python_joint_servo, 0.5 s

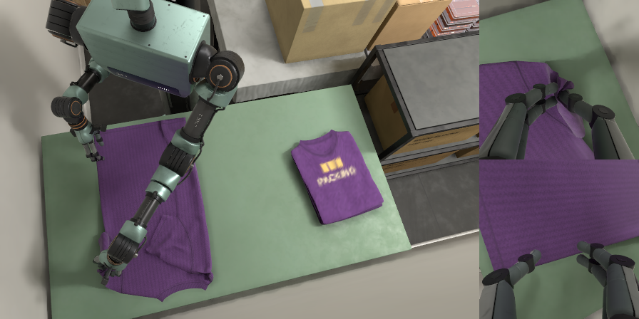R joints -29 2 139 19 -96 -20, 296 -172 64, 21 30 -93, 87 38 31, 55, tips 0 -36 145, 12 35 146, -12 35 147. L joints 39 -14 56 7 -74 95, 681 34 73, 32 -34 -89, -8 -94 33, 1, tips 0 9 144, 12 -10 146, -12 -9 146. Torso joints 751. Base. Camera 618 385 1364, -34 -3 -94, -30 95 8
right.servo_j([-0.514, 0.032, 2.422, 0.324, -1.676, -0.347])
right.gripper.move(0.055)
right.move_thumb(0.000, -0.036, 0.145)
right.move_index(0.012, 0.035, 0.146)
right.move_middle(-0.012, 0.035, 0.147)
left.servo_j([0.688, -0.240, 0.972, 0.121, -1.293, 1.656])
left.gripper.move(0.001)
left.move_thumb(0.000, 0.009, 0.144)
left.move_index(0.012, -0.010, 0.146)
left.move_middle(-0.012, -0.009, 0.146)
torso.move(0.751)
base.move(0.000, 0.000, 0.000)

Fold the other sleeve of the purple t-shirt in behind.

right.servo_j([-0.468, 0.109, 2.401, 0.391, -1.785, -0.415])
right.move_thumb(0.000, -0.037, 0.145)
right.move_index(0.012, 0.036, 0.147)
right.move_middle(-0.012, 0.036, 0.147)
left.gripper.move(0.000)
left.move_thumb(0.000, 0.007, 0.143)
left.move_index(0.012, -0.008, 0.145)
left.move_middle(-0.012, -0.007, 0.145)
